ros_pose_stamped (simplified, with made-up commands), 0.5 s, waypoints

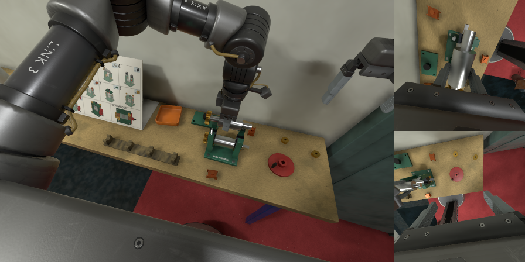R 455 -269 1227, 0 0 -100, 0 -100 0, 110. L 491 -9 1046, 0 0 -100, -100 8 0, 43. Base. Head 12 54. Camera 123 15 1484, 57 12 -81, 21 -98 0
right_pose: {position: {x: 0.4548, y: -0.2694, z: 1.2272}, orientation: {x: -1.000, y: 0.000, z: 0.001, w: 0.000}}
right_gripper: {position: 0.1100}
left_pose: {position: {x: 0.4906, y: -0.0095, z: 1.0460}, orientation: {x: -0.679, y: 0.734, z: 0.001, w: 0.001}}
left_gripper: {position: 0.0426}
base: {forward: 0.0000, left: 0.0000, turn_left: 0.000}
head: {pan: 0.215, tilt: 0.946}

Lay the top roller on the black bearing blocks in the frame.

right_pose: {position: {x: 0.4536, y: -0.2690, z: 1.2276}, orientation: {x: -1.000, y: 0.000, z: 0.000, w: 0.000}}
left_pose: {position: {x: 0.4899, y: -0.0083, z: 1.0267}, orientation: {x: -0.680, y: 0.734, z: -0.001, w: 0.002}}
left_gripper: {position: 0.0326}
